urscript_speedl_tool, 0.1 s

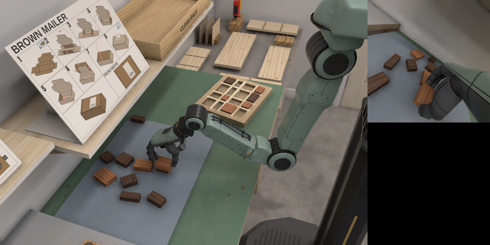R -105 975 960, -1 100 -1, -92 0 40, 56, tips 19 18 148, 31 93 150, 9 93 150, -14 52 68. Base. Camera 1050, -2 64 77, 100 3 0

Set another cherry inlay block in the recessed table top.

speedl(in_tool([-0.192, 0.016, 0.000, 0.01, 0.03, 0.72]), a=5)
rq_move(164)
set_thumb([0.000, 0.000, 0.000])
set_index([0.000, 0.000, 0.000])
set_middle([0.000, 0.000, 0.000])
set_ring([0.000, 0.000, 0.000])
set_base([0.000, 0.000, 0.00])
